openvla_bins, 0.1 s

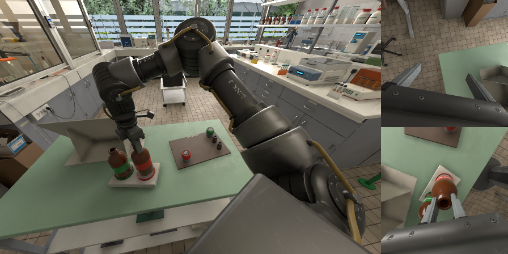R -221 85 528, 0 78 62, 72 43 -54, 31. L -735 141 251, -38 66 65, 24 -61 76, 110. Head -39 38. Camera 615, 0 -78 -62

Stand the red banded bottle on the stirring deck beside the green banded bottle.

128 130 130 128 128 128 43 128 128 128 128 128 128 255 128 128
